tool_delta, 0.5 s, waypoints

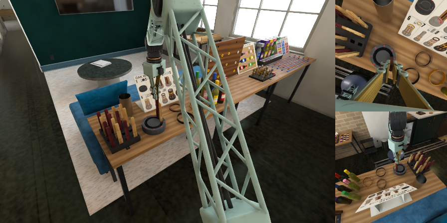R -79 578 965, 0 100 0, 63 0 78, 8. Base. Camera 810, 0 59 80, 100 0 0

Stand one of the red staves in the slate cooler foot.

R495500528499500500492 B500500500
